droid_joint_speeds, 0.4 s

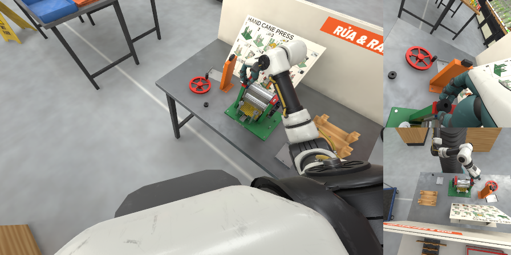R joints 16 37 103 41 -79 -2, 505 -387 210, 0 0 -100, 98 19 0, 17, tips 14 30 123, 24 61 125, 7 63 124, -10 40 59, -21 40 53. Torso joints 448. Base. Camera 54 -22 733, 47 -12 -87, -25 -97 0

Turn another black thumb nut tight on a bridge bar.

[0.17, -0.78, -0.09, -1.84, -0.49, 1.46, 0.98, -0.004, -0.031, 0.016, 0.004, 0.017, 0.009, -0.001, 0.016, 0.009, -0.002, 0.004, -0.005, -0.001, 0.002, -0.003, 0.000, 0.000, 0.000, 0.000]
